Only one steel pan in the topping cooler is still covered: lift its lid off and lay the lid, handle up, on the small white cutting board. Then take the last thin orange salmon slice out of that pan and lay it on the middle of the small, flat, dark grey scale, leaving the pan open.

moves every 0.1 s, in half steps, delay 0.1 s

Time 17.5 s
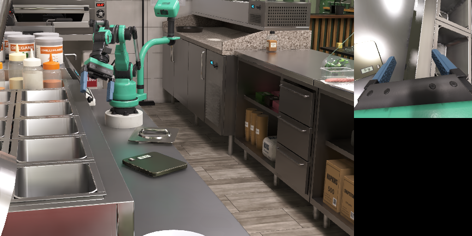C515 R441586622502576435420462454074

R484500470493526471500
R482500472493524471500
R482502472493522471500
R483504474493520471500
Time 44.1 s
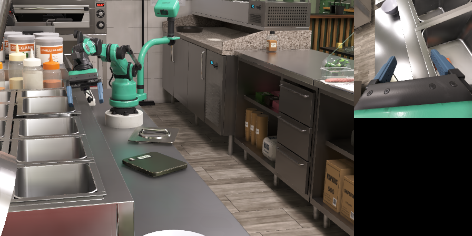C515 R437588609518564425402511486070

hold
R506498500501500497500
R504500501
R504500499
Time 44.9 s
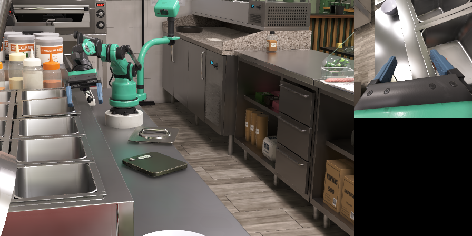C515 R436588609517564425402511487069

R497500499499500504500
R496500499499500504508
R496500499
R496502499499502503497
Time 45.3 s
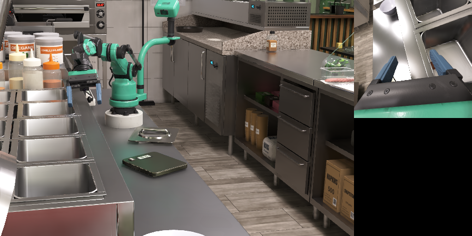C515 R436588609516563424401508487067

R495502497499502504500
R496500499499500504497
R496500499
R496502499499500503497
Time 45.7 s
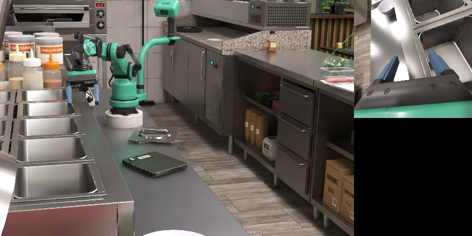C515 R435588608514563424401506487061

R496502499499502504500
R496500499499502504497
R496500499
R496500499499500503497
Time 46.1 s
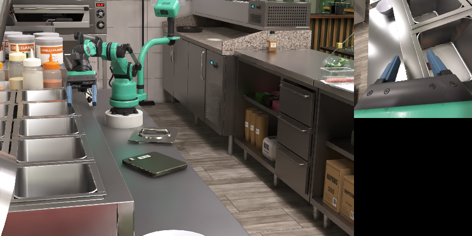C515 R434589608511563423401503488055

R496502499
R496500499499502503497
R496500499499502503500
R497500499499502503497
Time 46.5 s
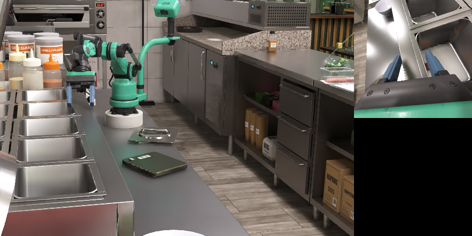C515 R433589608510563423401501489049

R496500499499500504500
R496500499499500504497
R496502499499500504500
R496502499499500504497
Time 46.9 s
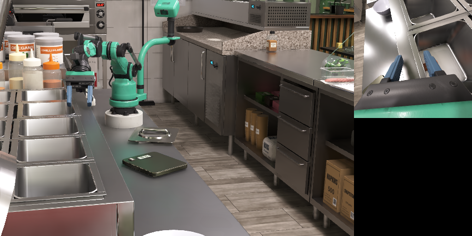C515 R432589608508563422401499489043

R496500499497498505500
R496500499498498507497
R496500501498498507500
R496500501500498506497
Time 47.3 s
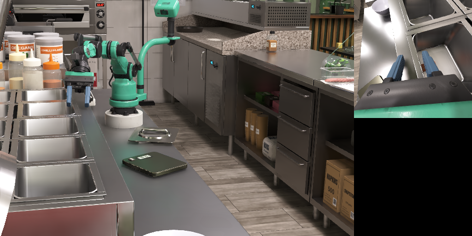C515 R431589608506562422401494488037

R496500499500498506500
R496500499498500507497
R496500499497500505500
R497500499499500503497
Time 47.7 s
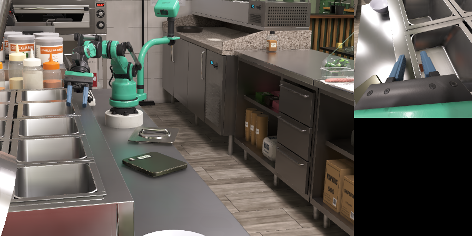C515 R430589608503561421401489487031

hold
R500500500500500500497
hold
R500500500500500500497
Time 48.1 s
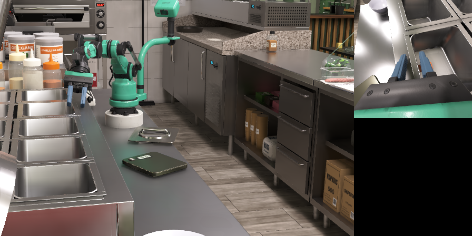C515 R430589608503561421401489487025

hold
R500500500500500500497
hold
R500500500500500500497
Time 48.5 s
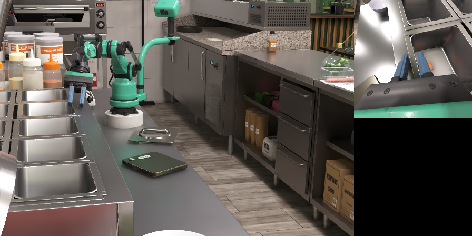C515 R430589608503561421401489487019

hold
R500500500500500500497
hold
R500500500500500500497
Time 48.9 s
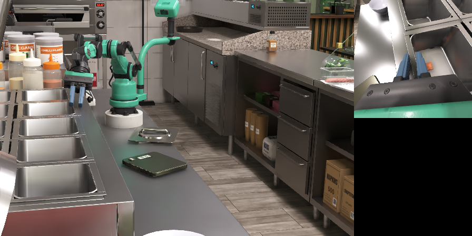C515 R430589608503561421401489487013

hold
R500500500500500500497
hold
R500500500500500500497
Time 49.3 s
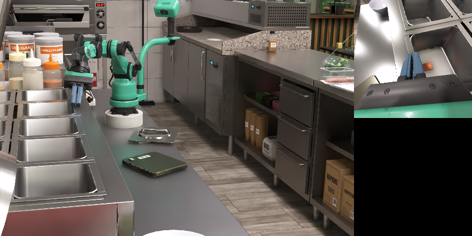C515 R430589608503561421401489487003

R500496500500500500523
R500492500
R499492498499504496500
R500496494497510490500
